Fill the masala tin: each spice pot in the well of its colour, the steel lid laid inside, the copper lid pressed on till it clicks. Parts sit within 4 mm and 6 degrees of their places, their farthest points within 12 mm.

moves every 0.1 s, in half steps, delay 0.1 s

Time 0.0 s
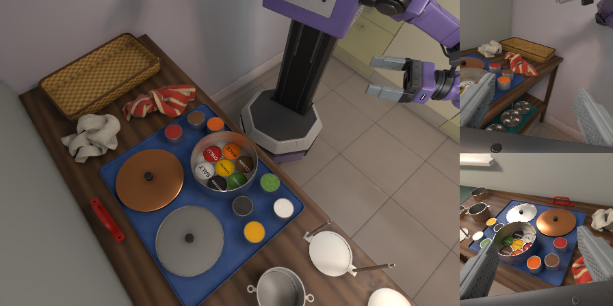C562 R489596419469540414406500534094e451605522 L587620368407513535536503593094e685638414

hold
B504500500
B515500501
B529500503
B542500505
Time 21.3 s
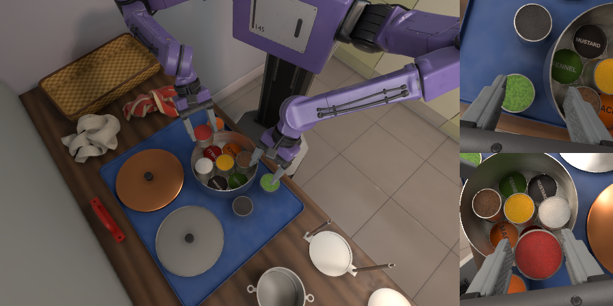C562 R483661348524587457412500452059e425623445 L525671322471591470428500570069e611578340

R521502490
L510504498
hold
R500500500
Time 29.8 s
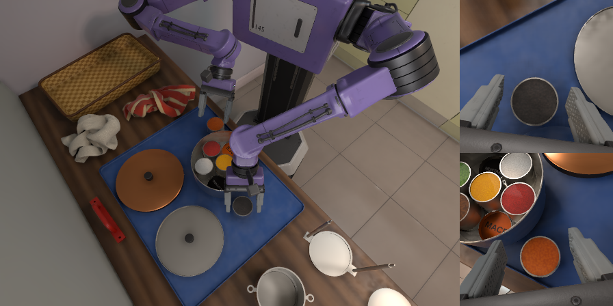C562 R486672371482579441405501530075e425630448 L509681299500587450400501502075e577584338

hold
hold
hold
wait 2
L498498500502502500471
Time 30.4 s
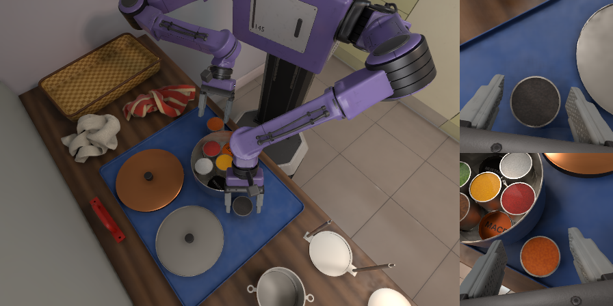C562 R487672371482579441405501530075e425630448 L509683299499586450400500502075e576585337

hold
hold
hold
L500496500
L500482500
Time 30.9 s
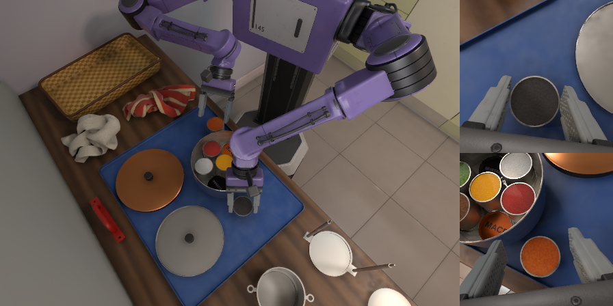C562 R487672371482579441405501530075e425630448 L509683299499587450400500503059e576585337

L500460500
L500432500
L498408502
L490392510500506500500
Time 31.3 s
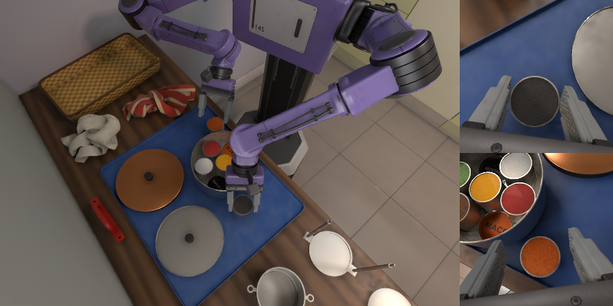C562 R486672371482579441405501530075e425630448 L509678299499587450400500503059e578582338

L478392524500514500500
L454418547500524500500
L433452567500530500500
L419484580500536500500e459488520
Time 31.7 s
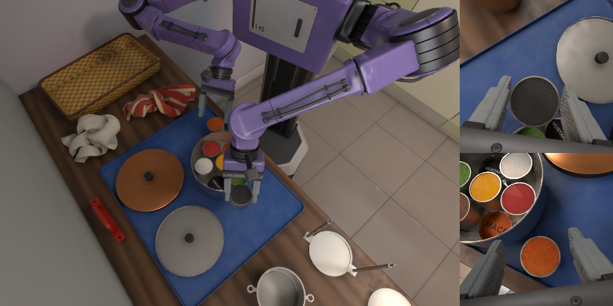C562 R487672371482579441405501530075e425630448 L506661302496587451400500509059e582575341

R500500500 L417504582500536500500
L431518569500532500500
L449524554500524502500
L471520532500516502500
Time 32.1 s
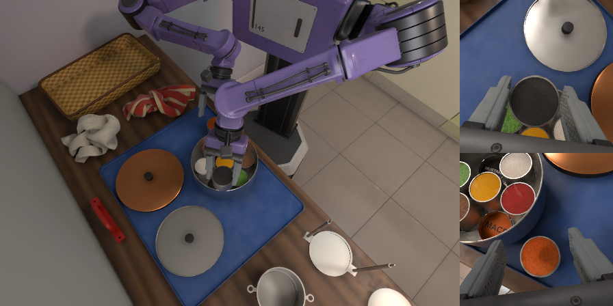C562 R486672371482579441405501530075e425630448 L493660315487587452404501528059e575573344

hold
L495504505
hold
hold
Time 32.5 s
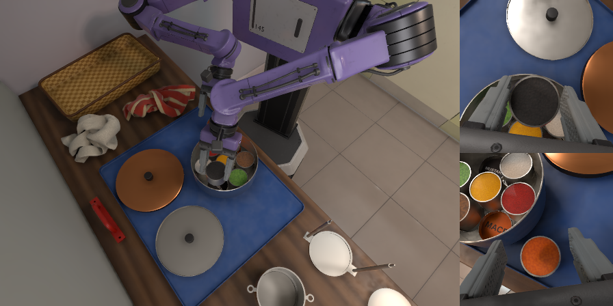C562 R487672371482579441405501530075e425630448 L489663319483587453406500534059e573575344

R500506500 L500510500
R502514500 L500522500
R502522500 L500542500
R502528500502500500500 L500558500
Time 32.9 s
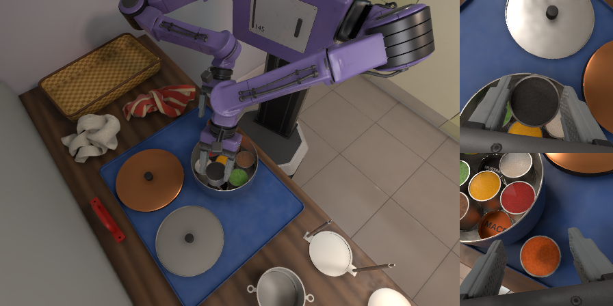C562 R487673371482579441405501530075e425631448 L489665319483587453406500534059e572575344

R500532502 L500568500
R500532500 L500570500
R500530500 L500560500
R500526500 L500548500
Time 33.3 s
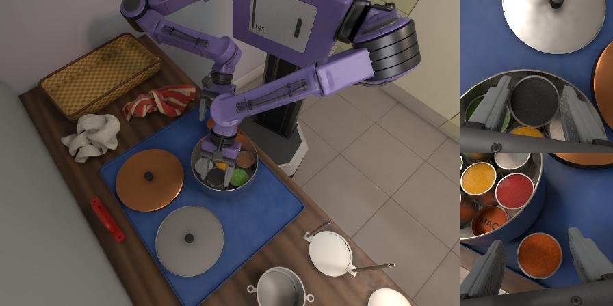C562 R487678371482579441405500530075e426633448 L489675318483587453406500534059e569580342

R500520502 L502536500
R500512500 L502526502
R500508500 L500516500
hold
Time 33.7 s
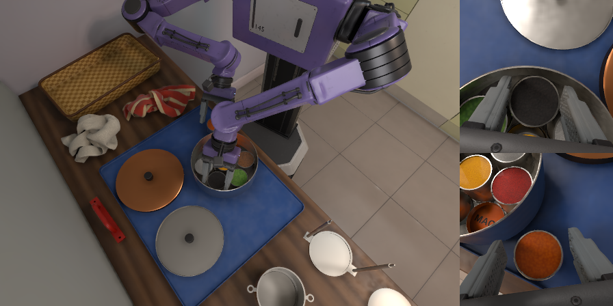C562 R487682371482579442405500530075e426634449 L489681318483587453406500534059e567584341

L500502500
hold
hold
R500500500500500500472 L500502500500498500510
L500502500500498500504
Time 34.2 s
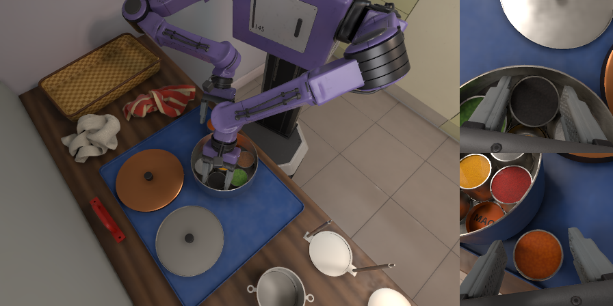C562 R487682371482579441405500530075e426634449 L489682318483587453406500534059e566585341

hold
L500500500500500500500
R500488500 L500488500
R502470498 L500470500
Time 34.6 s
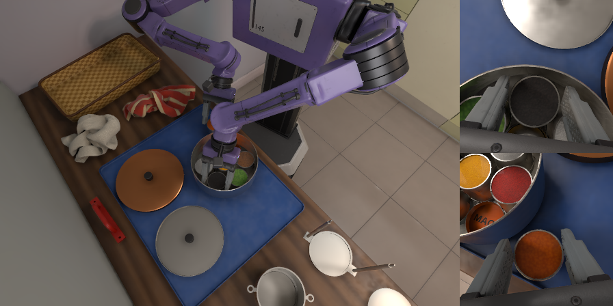C562 R487682371482579441405500530059e426634449 L489682318483587453406500534063e566585341

R501442496 L497442496500506500500
R501414496e495464485 L494414491500514500500
R505394493e498454476 L484410470498524500500
R508382486e502444465 L471428442498534500500
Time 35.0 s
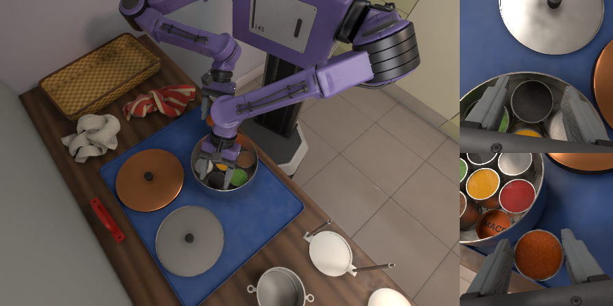C562 R487673370482579441405501530059e426631448 L489673318481587454407500538063e569581342

R520394466500502502500e513446439 L458456414496540503487
R537426436500504502500 L451480397496544503500
R553464413 L447496390496546503500
R562498403498504500500 L447506388496546503500
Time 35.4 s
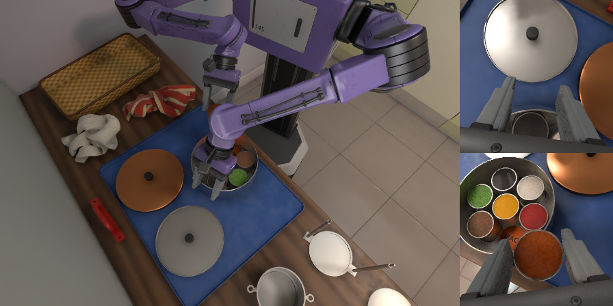C562 R490657364481579442405500531059e427623439 L482665305471586458418500557050e573582340

R558520414498504500500 L447514390496546503500
R543534435 L448520396497546505500
R527532458 L455530411497542505500
R514524479 L467538433497534505500
